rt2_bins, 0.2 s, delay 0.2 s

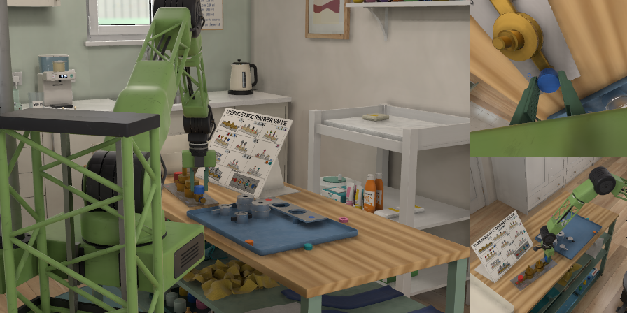R 946 217 41, 0 0 -100, 44 -90 0, 34. Base. Camera -1147 -697 628, 92 34 -20, 35 -94 0

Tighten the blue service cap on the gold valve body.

0 128 128 128 128 128 66 194 128 128 128
